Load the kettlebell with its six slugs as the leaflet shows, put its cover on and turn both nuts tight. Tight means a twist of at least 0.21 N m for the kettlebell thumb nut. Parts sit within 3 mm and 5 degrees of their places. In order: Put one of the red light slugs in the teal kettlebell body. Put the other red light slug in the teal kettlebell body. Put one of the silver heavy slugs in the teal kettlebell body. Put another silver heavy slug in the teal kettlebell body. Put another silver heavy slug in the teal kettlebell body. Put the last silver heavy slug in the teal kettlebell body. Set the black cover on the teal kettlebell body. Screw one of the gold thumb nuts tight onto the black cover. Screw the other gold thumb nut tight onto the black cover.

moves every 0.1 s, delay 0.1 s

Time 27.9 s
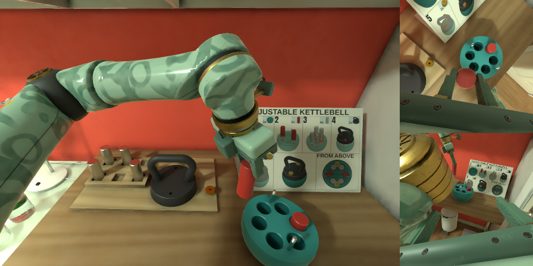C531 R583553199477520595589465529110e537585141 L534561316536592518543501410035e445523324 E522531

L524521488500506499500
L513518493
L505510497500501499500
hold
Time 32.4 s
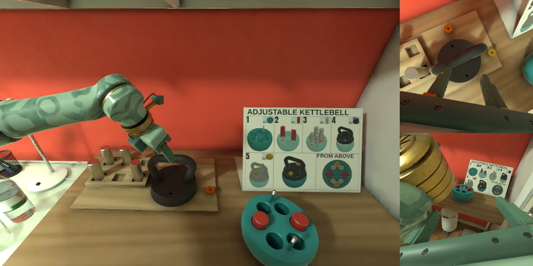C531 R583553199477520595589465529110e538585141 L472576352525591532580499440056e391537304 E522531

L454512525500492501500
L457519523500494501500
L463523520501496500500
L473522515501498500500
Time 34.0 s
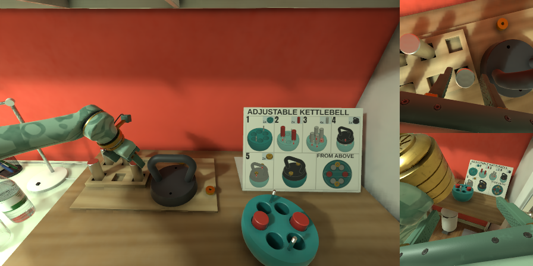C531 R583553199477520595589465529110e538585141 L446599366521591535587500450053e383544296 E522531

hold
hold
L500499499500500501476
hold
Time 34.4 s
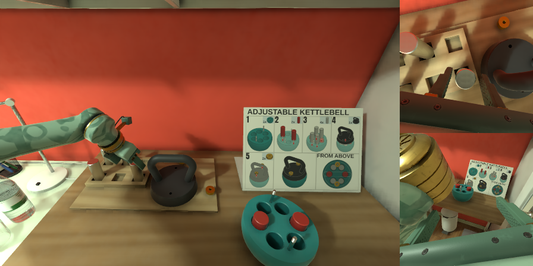C531 R583553199477520595589465529110e538585141 L446599366520591535587500450041e384544296 E522531

L500499500500500500500
L500500500
L500498500
L500490500500500500492
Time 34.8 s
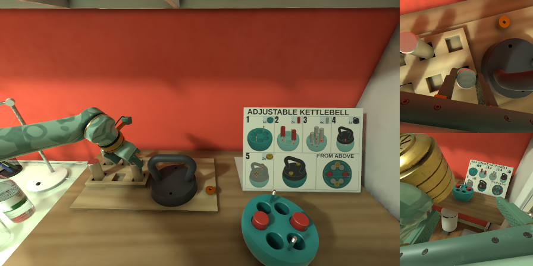C531 R583553199477520595589465529110e538585141 L446599366520591535587500450035e384544296 E522531

L501479500
L501463500
L502451498501501500500
L506446497501502500500e502485503
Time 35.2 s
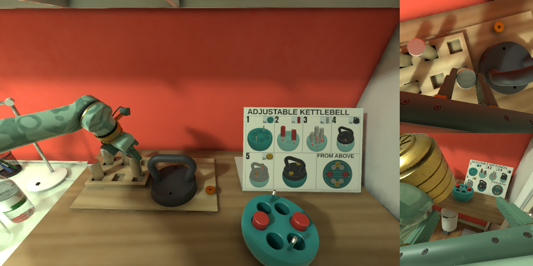C531 R583553199477520595589465529110e538585141 L446586366520592535587500450035e384541296 E522531

L512447496501504499500
L521450494501507499500
L529456490500510500500
L538464486500514500500
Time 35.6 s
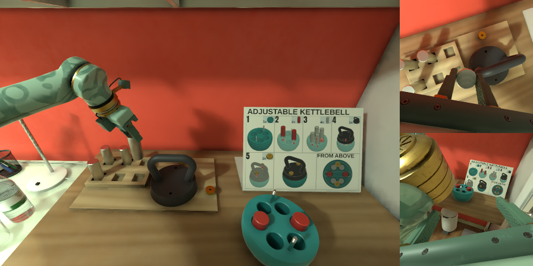C531 R583552199477520595589465529110e538585141 L455566363523592532581500441035e388534301 E522531

L544474483501516499500
L548483482501517499500
L549490481501518499500
L549495481500519500500
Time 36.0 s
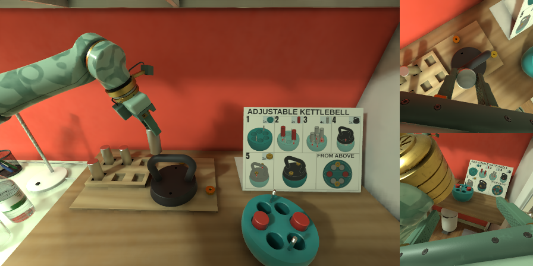C531 R583552199477520595589465529110e538585141 L475559355531591526564500423035e397531308 E522531

L549497480500518500500
L549497480500518500500
L549497480501518499500
L549498480501519499500e532494515
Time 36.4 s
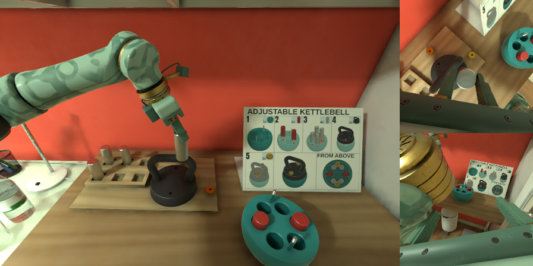C531 R583552199477520595589465529110e538585141 L499559346537591515537500407035e410529316 E522531

L548498480500519500500e535493514
L548497481500518500500e538494513
L549497480500518499500
L548497480500518499500
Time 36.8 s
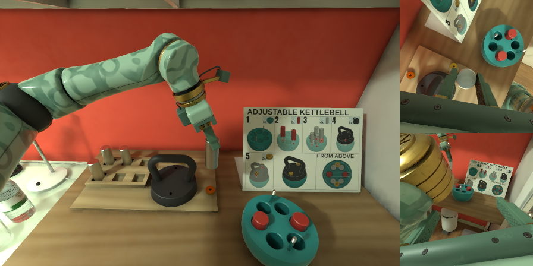C531 R583553199477520595589465529110e537585141 L517559339540592505514500401035e426527322 E522531

L548497480501518500500
L548497480501518499500
L548497480500518499500
L547498481500518499500
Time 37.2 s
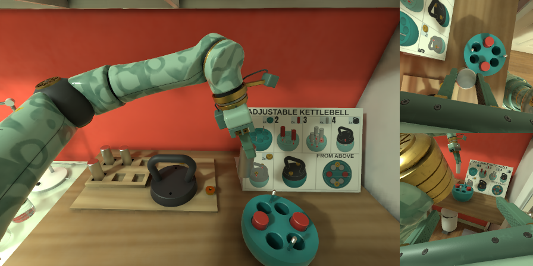C531 R583553199477520595589465529110e537585141 L538559330540592494486500401035e446526324 E522531

L546501481501518499500
L542509483501515500500
L535517486500511500500
L523519491500506499500
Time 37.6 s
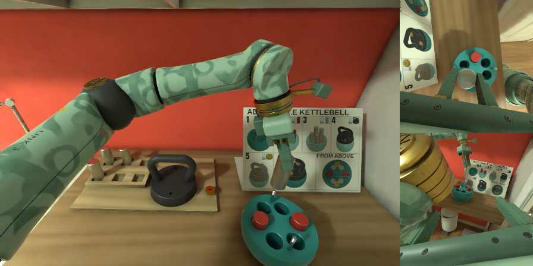C531 R583553199477520595589465529110e537586141 L556564323537592485464500407035e465527322 E522531

L511516495
L503508498
L500501500500500500500
hold
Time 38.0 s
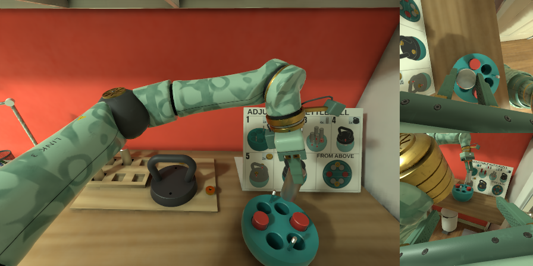C531 R583553199477520595589465529110e537585141 L559569322538591485462500407035e468530322 E522531

hold
hold
hold
L498497499
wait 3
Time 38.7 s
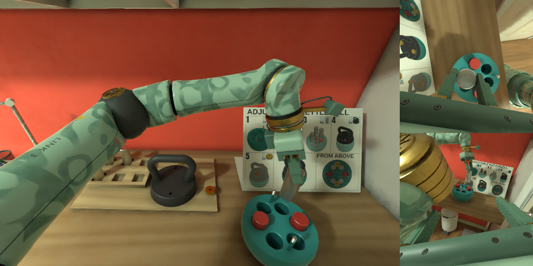C531 R583553199477520595589465529110e537585141 L559569322537591485462500407035e467530322 E522531

L499507499500500499500
L499518499
L499524499499501499500
L499522499
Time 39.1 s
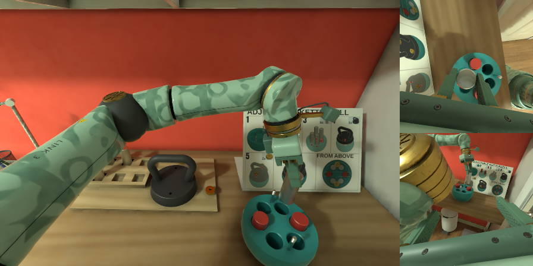C531 R583553199477520595589465529110e537585141 L559575322538591485462500407035e466535323 E522531

L499517499
L499514499
L499518499
L500525499
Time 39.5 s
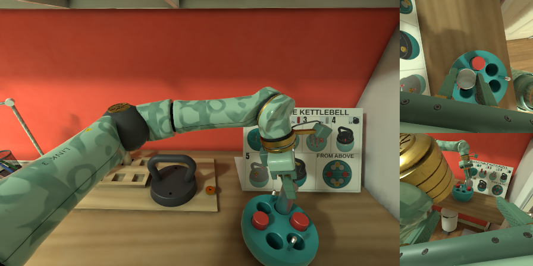C531 R583553199477520595589465529110e537586141 L559583322538591484462500408035e466540323 E522531

L499526499
L499525499
L499518499
L499511499
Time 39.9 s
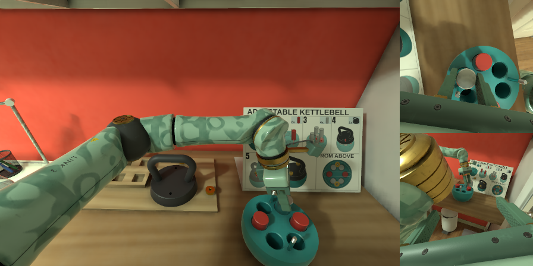C531 R583553199477520595589465529110e537585141 L559596322539591484462500408035e466547323 E522531

L499503499
L499499499
hold
hold
L500501499500500500510
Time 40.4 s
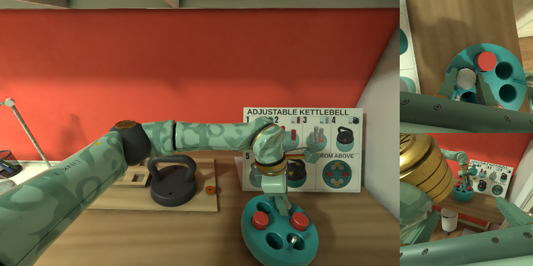C531 R583553199477520595589465529110e537586141 L559598322539591484462500408035e466547323 E522531

L500501499500500500509
hold
hold
L499494500
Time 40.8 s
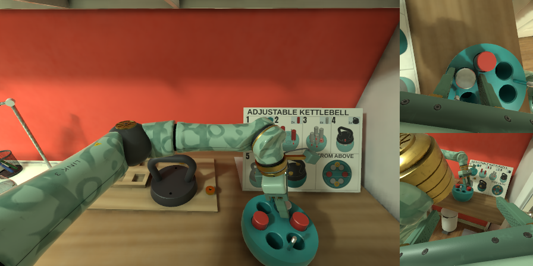C531 R583553199477520595589465529110e537586141 L559598322539591484462500408044e466548323 E522531

L499483500
L498470501500499500500
L496458502500497500500
L488457506500493500500
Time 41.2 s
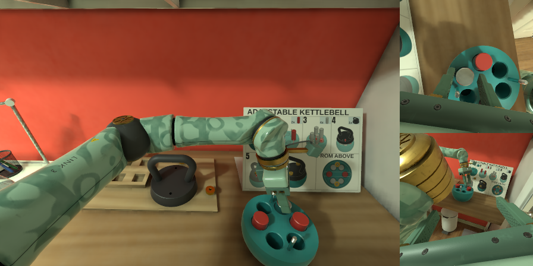C531 R583553199477520595589465529110e537586141 L559589322539591484463500407044e465541324 E522531

L476465512500488500500
L467477518500484500512
L463489520500482500500
L462497520500481500500
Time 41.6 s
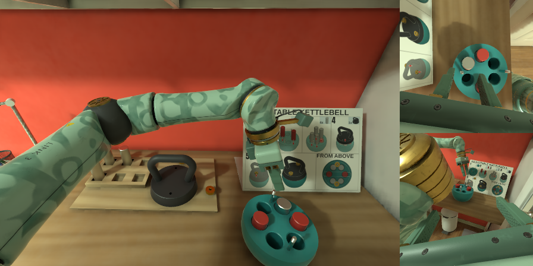C531 R583553199477520595589465529110e538586141 L548576328542591493482501402056e451535326 E522531

L463500519500481500500
L463500519499481500500
L462500520499481501500
L461500520500481501500
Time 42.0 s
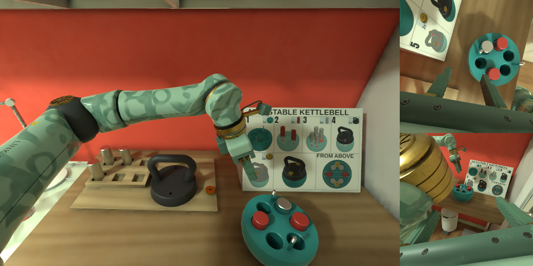C531 R583553199477520595589465529110e538586141 L531576337542590505511500401056e435535325 E522531

L461500520500481501500
L462500520500481500500
L462499520500481500500
L461499519500482501500
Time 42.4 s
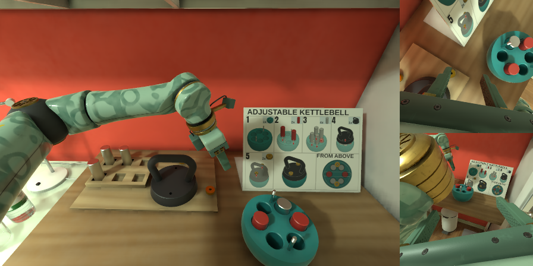C531 R583553199477520595589465529110e538586141 L514576345539590516539500408056e421536322 E522531

L461500519500481501500
L461500520501481500500
L461500520501481500500
L461500519500481501500
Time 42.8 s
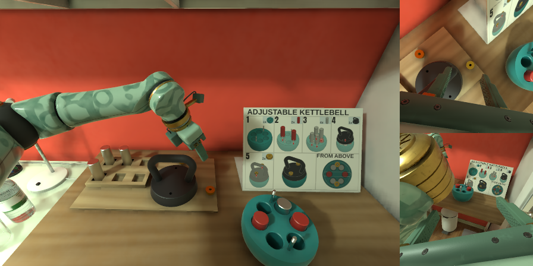C531 R583553199477520595589465529110e537586141 L497576354533590527564500423056e409536317 E522531

L461500519500481501500
L460500519500481501500
L460499519500481500500
L461499519500481500500
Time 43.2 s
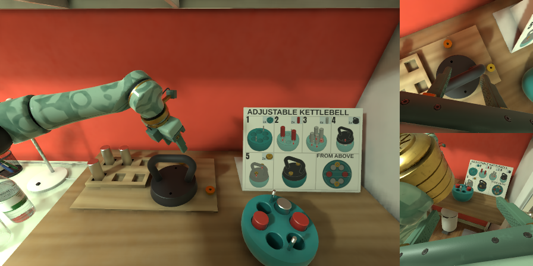C531 R583553199477520595589465529110e538586141 L480576363524591535583500444056e401536312 E522531

L461500519500481501500
L460500518500481501500
L460499518501481500500
L460499518501481500500
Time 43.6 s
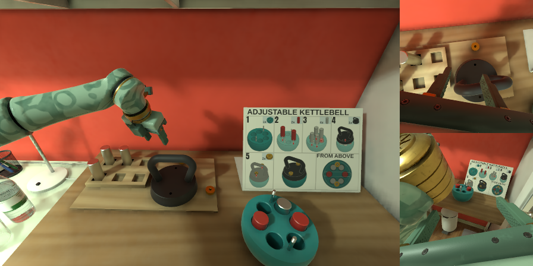C531 R583553199477520595589465529110e538586141 L461576372511591541596500473056e396537308 E522531

L460500518500481500500
L459503519500481501500
L456508520500482501500
L456515520500485500500
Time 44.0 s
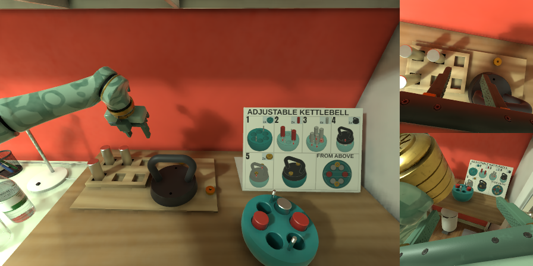C531 R583553199477520595589465529110e537586141 L445577379501591542600500498056e393538306 E522531

L459523518501489500500
L467524514501494501500
L478520510
L488512506500499500500
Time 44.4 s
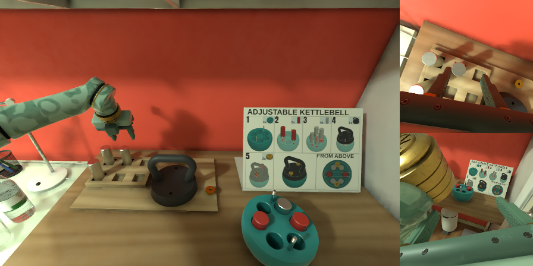C531 R583553199477520595589465529110e538585141 L429586386495591542599500512056e391541304 E522531

L495505502
hold
hold
hold
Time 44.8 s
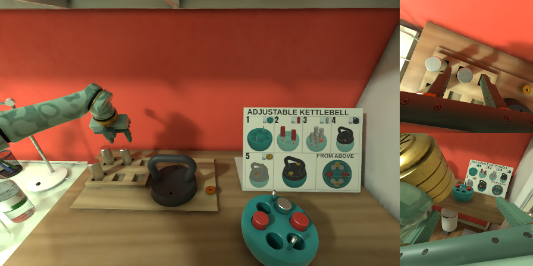C531 R583553199477520595589465529110e538586141 L427588388495591542599500513056e390542304 E522531

hold
hold
L502500500
hold
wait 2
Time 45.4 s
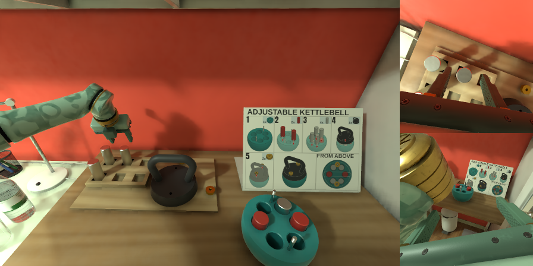C531 R583553199477520595589465529110e538586141 L427589388495591542599500513056e391542304 E522531

L499507500501500500497
L499514500
L499518501
L499519501
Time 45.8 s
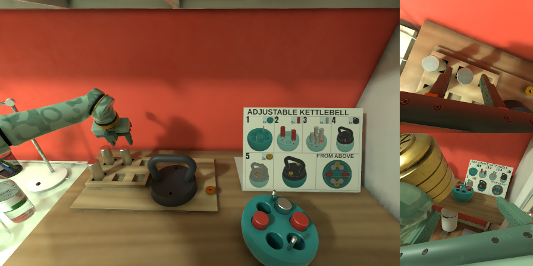C531 R583553199477520595589465529110e538586141 L427594388495590543599500513053e390543304 E522531

L500517500
L500512499
L500506499
hold
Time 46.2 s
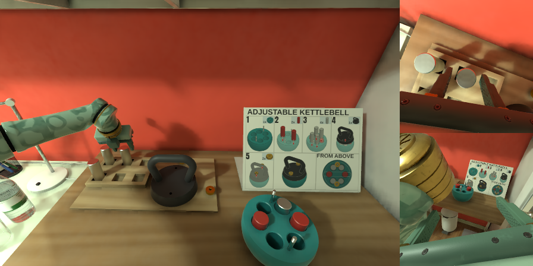C531 R583553199477520595589465529110e538586141 L427599388495590543599500513053e390545304 E522531

hold
L500500500500500500476
hold
hold
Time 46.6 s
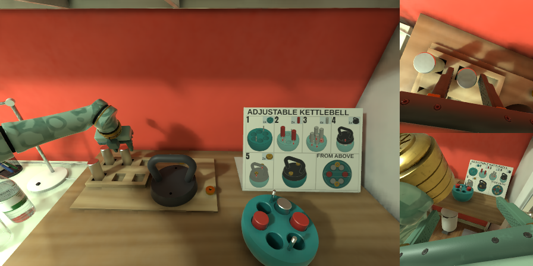C531 R583553199477520595589465529110e538586141 L427600388495590543599500513035e390545304 E522531

hold
L500498500
L500489500500500500493
L500478500e499490499
L501462500
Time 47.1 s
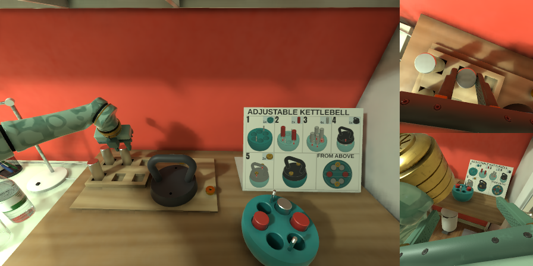C531 R583553199477520595589465529110e538585141 L427596388494591542599500513035e391544304 E522531

L502450498
L506446496500502500500
L512447494500504500500
L521451490501506500500
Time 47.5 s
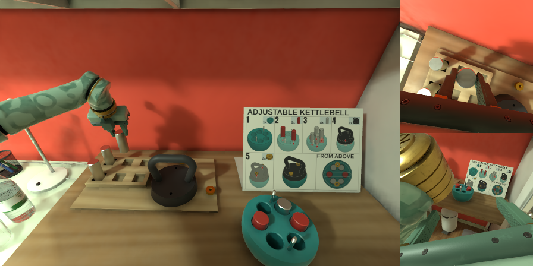C531 R583553199477520595589465529110e538586141 L429576386495591542599500510035e391537304 E522531

L529456486501508500500
L537465481501511500500
L542474478501513499500
L546483476501514499500
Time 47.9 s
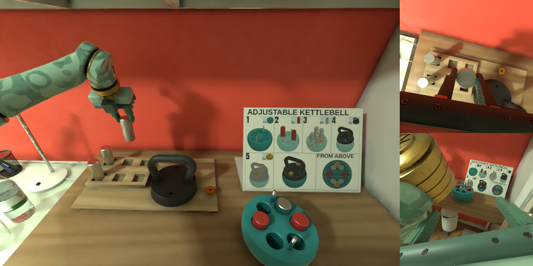C531 R583553200477520595589465529110e538586141 L444561379502590543600500495035e394533306 E522531

L548490475500515500500
L549494474500515500500e511493508
L549496474500515500500
L548497473500515500500
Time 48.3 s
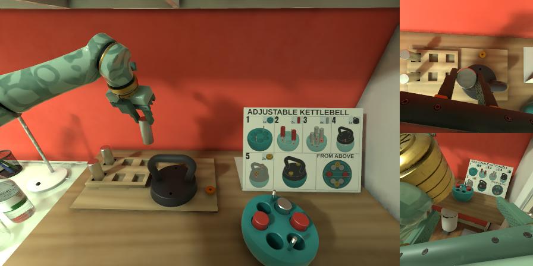C531 R583553199477520595589465529110e538585141 L464559368511591541596500473035e399530310 E522531

L548498473500515500500
L548498473501515499500
L548497473501515499500
L548497473500515500500
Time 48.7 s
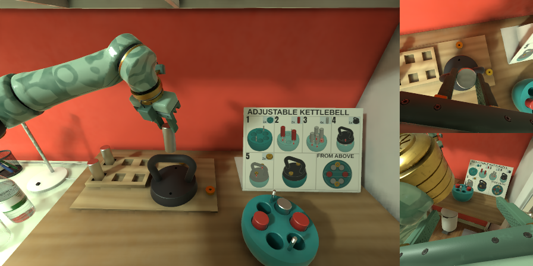C531 R583553199477520595589465529110e538585141 L485559357520590538588500453035e407529315 E522531

L549497473500515500500
L548497473500515500500
L548497473500515500500
L548497473501515499500
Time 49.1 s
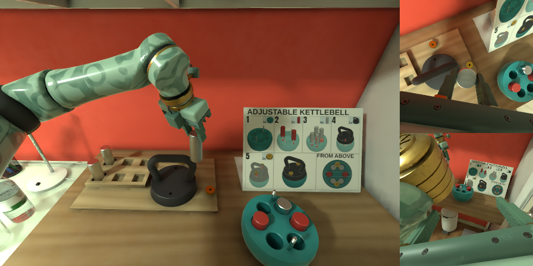C531 R583553199477520595589465529110e538585141 L506559346527591532576500434035e421527321 E522531

L548497473501515499500
L547497473500515500500
L547498473500516500500
L547498472500515499500
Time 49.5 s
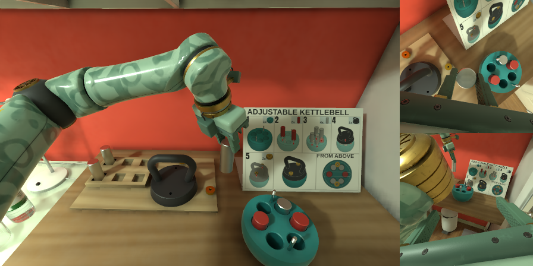C531 R583553199477520595589465529110e537585141 L526559335534591525559501419035e437526324 E522531

L546500473500514499500
L542509476501512499500
L535518480501510499500
L522519486500506499500
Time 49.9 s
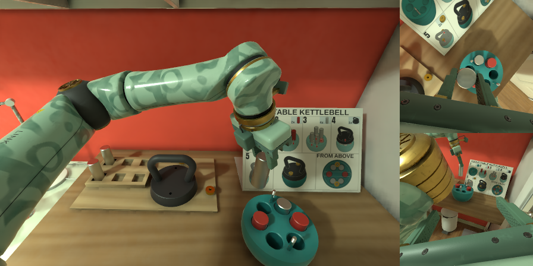C531 R583553199477520595589465529110e537585141 L544564325538590519543501410035e452529325 E522531

L511515493
L504508497500501500500
L501501498
hold
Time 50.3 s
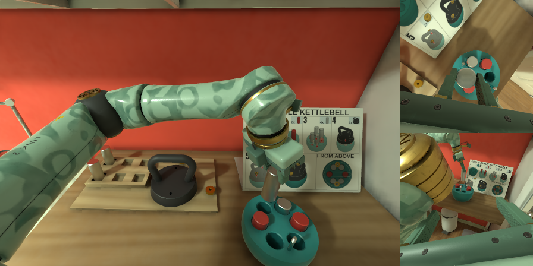C531 R583553199477520595589465529110e537585141 L547569323539591518541500409035e455531325 E522531

hold
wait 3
L498497499
hold
hold
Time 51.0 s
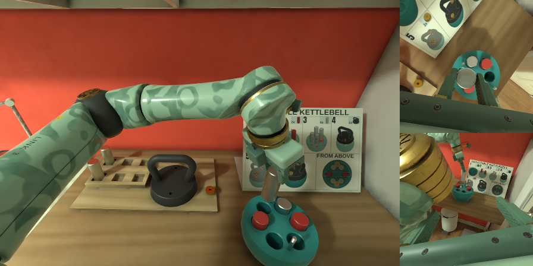C531 R583553199477520595589465529110e537586141 L547569323539591518541500409035e455531325 E522531

hold
L500508500500500499500
L500518500
L500523500500500499500
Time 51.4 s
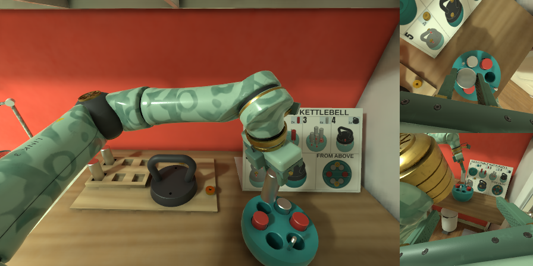C531 R583553199477520595589465529110e537586141 L547573323539590518541500409035e455534325 E522531

L499522500
L499518499
L499514499
L500517499
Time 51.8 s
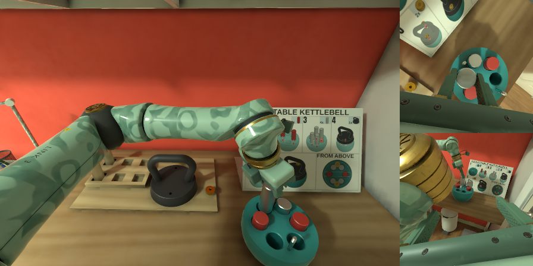C531 R583553199477520595589465529110e537586141 L547582323540590518541500409035e454540326 E522531

L500525499
L500527499
L499525499
L499519499
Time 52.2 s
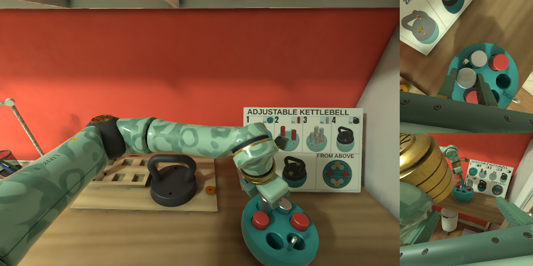C531 R583553199477520595589465529110e537585141 L547594323540590518541499409035e454547325 E522531

L499511499
L499503499
hold
hold
L500500499499500500510
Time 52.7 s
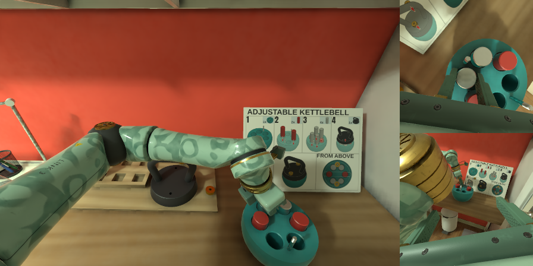C531 R583553199477520595589465529110e537585141 L547598323540590518541500409035e454549325 E522531

L500500499499500500509
L499499499
L499490500
L499478500
